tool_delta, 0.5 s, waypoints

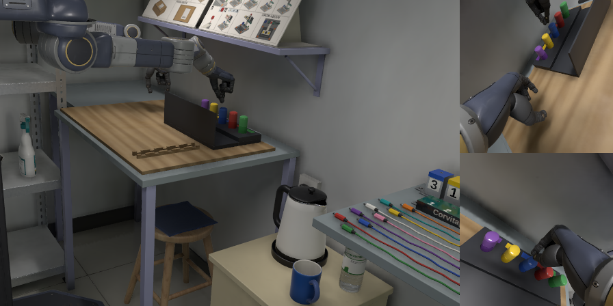R 2 400 1688, 14 98 11, 78 -18 60, 0, tips 9 44 124, 17 50 125, 6 44 65, -10 42 58, -21 41 53. L -249 419 1834, 0 100 0, -100 0 -2, 29, tips 15 -16 124, 15 -78 126, 6 -43 74, -10 -40 66, -21 -39 59. Base. Camera 1368, 3 34 94, 100 -8 0

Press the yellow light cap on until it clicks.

R542499505489504484501t506502500i500498499m500500505r500499504l501499504 L500501500500500500501t500500500i500500499m500500500r500500499l499500500 B500500500
